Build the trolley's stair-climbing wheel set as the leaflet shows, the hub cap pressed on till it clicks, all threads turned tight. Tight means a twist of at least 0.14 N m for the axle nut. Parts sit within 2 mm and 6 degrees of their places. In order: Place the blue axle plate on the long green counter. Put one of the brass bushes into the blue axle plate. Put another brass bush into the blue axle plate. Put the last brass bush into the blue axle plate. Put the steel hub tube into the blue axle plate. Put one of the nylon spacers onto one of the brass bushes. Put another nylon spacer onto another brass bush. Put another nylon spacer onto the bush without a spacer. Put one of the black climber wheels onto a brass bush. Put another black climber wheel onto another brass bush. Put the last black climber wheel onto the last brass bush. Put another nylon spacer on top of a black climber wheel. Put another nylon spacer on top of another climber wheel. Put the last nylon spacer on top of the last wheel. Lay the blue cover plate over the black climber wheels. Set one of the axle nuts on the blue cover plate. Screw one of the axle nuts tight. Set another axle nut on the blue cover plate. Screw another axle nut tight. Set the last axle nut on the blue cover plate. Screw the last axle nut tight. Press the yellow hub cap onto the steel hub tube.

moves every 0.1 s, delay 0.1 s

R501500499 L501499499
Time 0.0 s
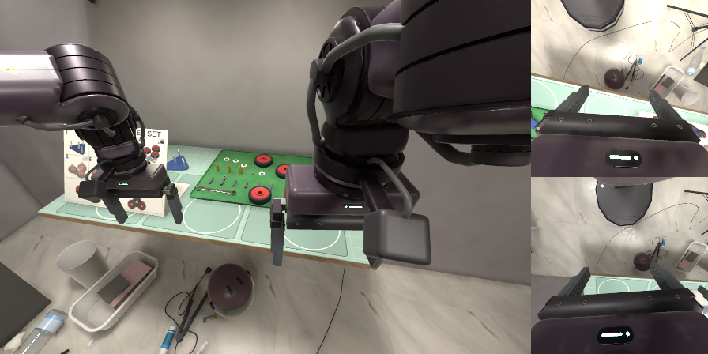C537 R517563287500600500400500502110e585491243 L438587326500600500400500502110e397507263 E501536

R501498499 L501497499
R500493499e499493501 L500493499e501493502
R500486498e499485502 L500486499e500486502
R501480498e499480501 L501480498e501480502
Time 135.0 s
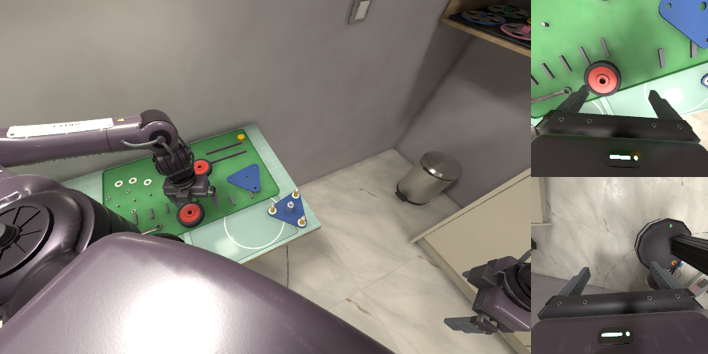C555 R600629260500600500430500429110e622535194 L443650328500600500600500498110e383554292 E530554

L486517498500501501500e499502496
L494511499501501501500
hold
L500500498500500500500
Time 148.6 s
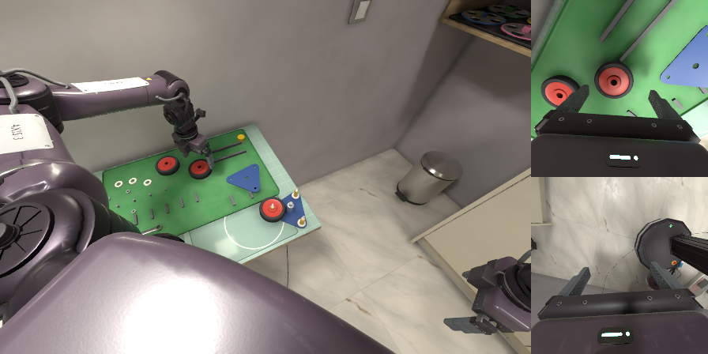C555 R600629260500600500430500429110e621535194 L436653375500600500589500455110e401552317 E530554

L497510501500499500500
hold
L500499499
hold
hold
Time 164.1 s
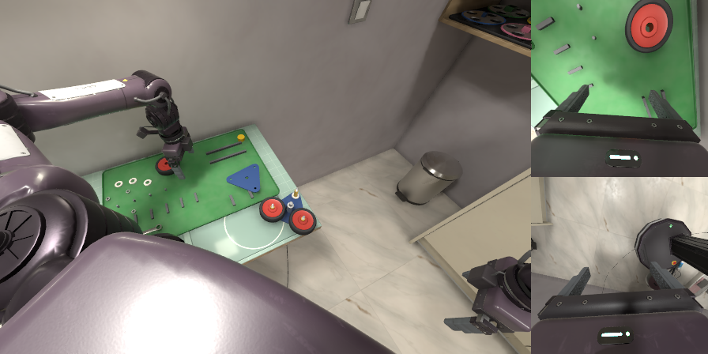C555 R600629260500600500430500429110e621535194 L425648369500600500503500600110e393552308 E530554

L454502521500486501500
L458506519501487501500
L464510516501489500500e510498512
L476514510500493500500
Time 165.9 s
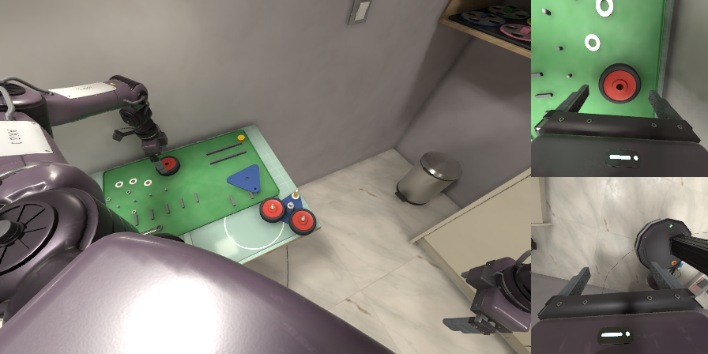C555 R600630260500600500430500429110e622536194 L401657381500600500476500597110e398554314 E530554

hold
hold
L500507498
L501515498
L501517499
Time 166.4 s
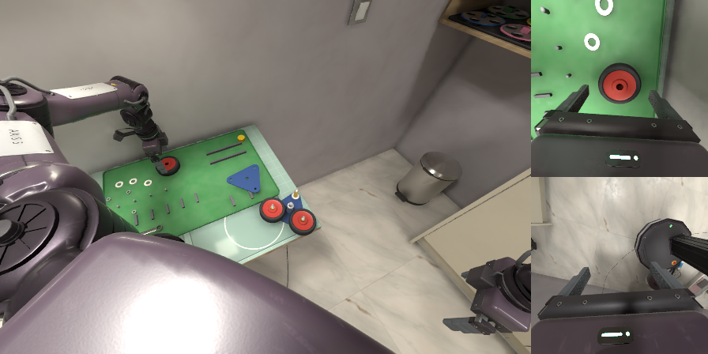C555 R600630260500600500430500429110e622536194 L401659381500600500476500597110e398554314 E530554

L500515499
L500511499500500500500
L500507498
L501503498
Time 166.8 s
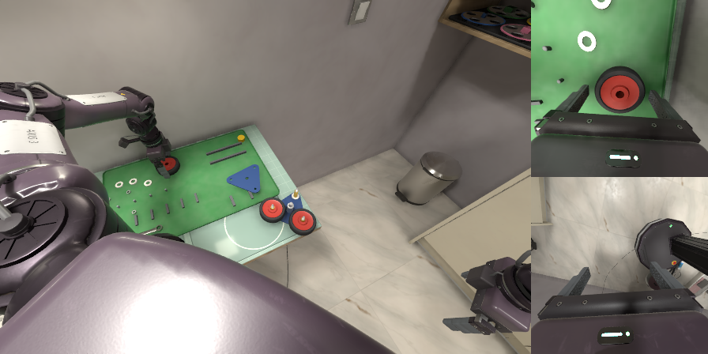C555 R600630260500600500430500429110e622536194 L401666381500600500476500597110e401556316 E530554

hold
hold
L500499499500500500460
L500499499500500500460
L500499499500500500460
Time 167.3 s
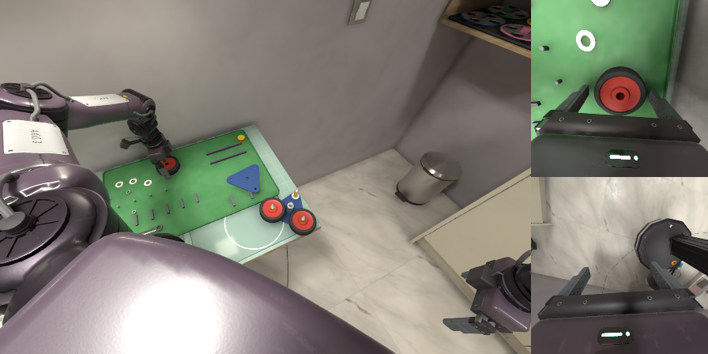C555 R600630260500600500430500429110e622536194 L401667381500600500476500597110e401557317 E530554

L500498498
hold
L500498499500500500460
L501499499500500500490
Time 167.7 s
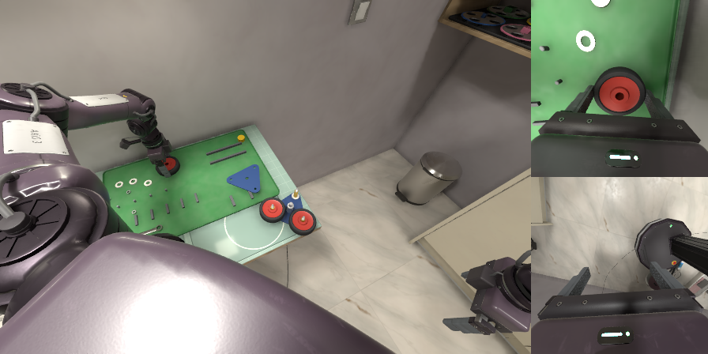C555 R600630260500600500430500429110e622536194 L401667380500600500476500597090e401557317 E530554

L501499499501500500490
L501499498501500500490
L500499498500500500500
hold
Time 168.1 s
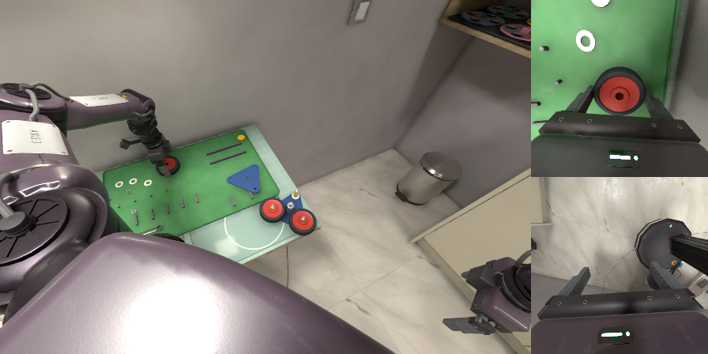C555 R600630260500600500430500429110e622536194 L401667381500600500476500597089e401557317 E530554

L500499499
hold
hold
hold
L500485499
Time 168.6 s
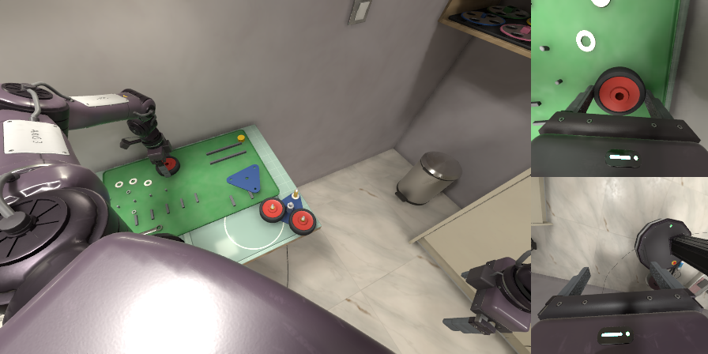C555 R600630260500600500430500429110e622536194 L401667380500600500476500597089e401557317 E530554

L502469499
L509458497500499500500
L517456493500498500500
L532466490500497500500
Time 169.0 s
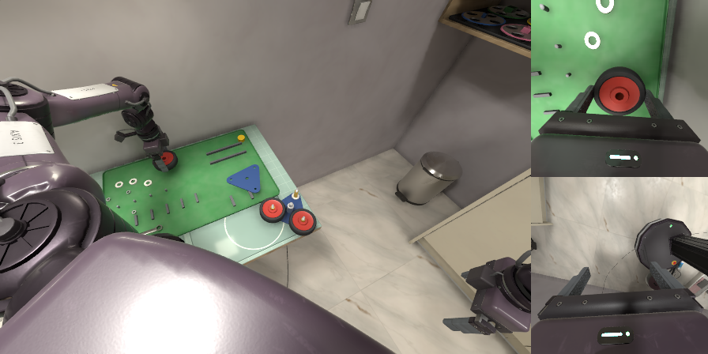C555 R600630260500600500430500429110e622536194 L403656380500600500475500597089e397554313 E530554

L545481487500496500500
L551491486499495500500
L552496485499494500500
L553497485500494499500
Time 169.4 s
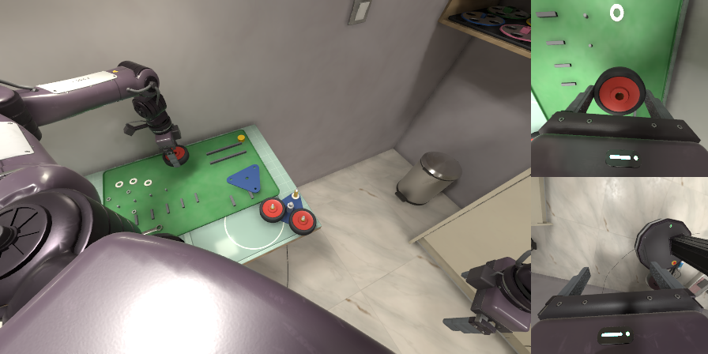C555 R600630260500600500430500429110e622535194 L420646376500600500469500595089e395552311 E530554

L552497485500494499500
Re499499502 L552497484500494500500e516495516
L552497485500493500500e518493518
L552496486500493500500
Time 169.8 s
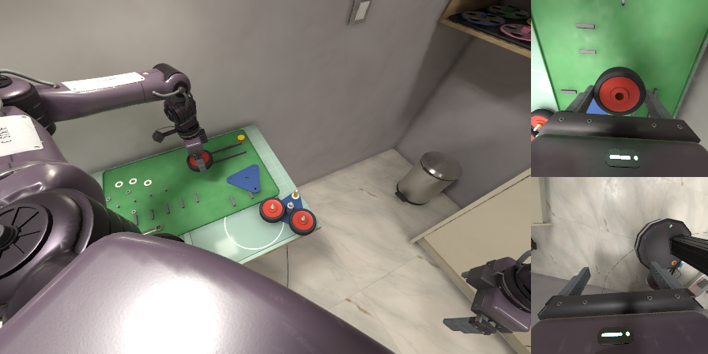C555 R600629260500600500430500429110e621535194 L444645369500600500460500592089e400551315 E530554

L552497485500493500500
L552498485500493499500
L551498485500492499500
L551497485500492500500
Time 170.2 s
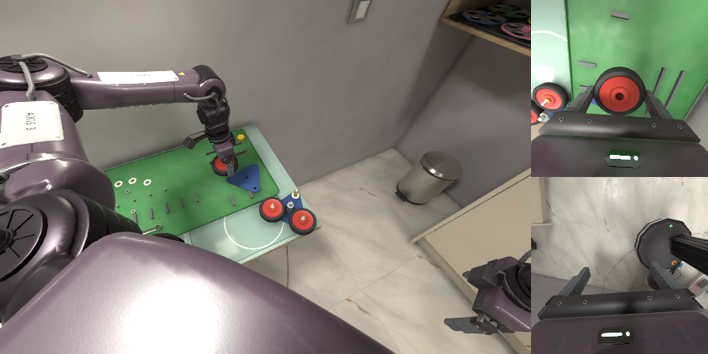C555 R600629260500600500430500429110e621534194 L467644363500600500450500587089e409549323 E530554

L552497485500493500500e537497520
Re501502502 L552497485500494499500e540497517
L552497485500494499500e542496515
L550497485500494500500e545494513
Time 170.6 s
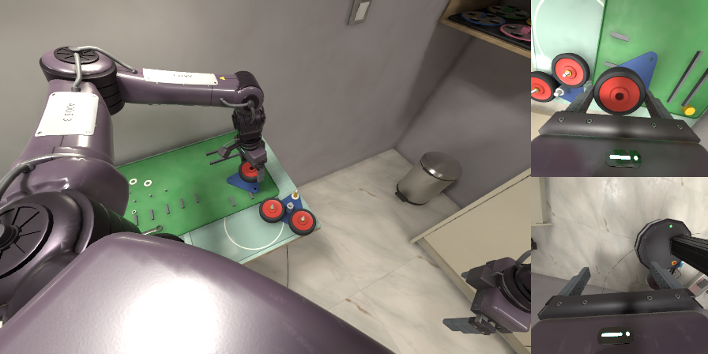C555 R600630260500600500430500429110e621535194 L490644357500600500441500581089e425549332 E530554

L551496486500494500500e548496510
L551498485500494500500e549499507
L548500486500495500500e549494503
L539504489500497499500e542495500
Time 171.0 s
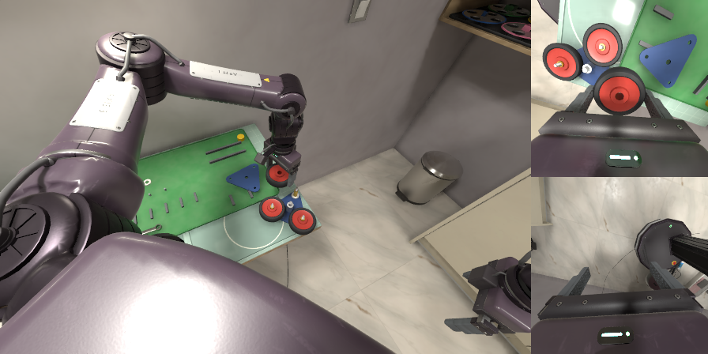C555 R600629260499600500430500429110e621535193 L513642350499600500433499574089e445547336 E530554

L527510492500498499500
L513513495
L502513499
L498512500
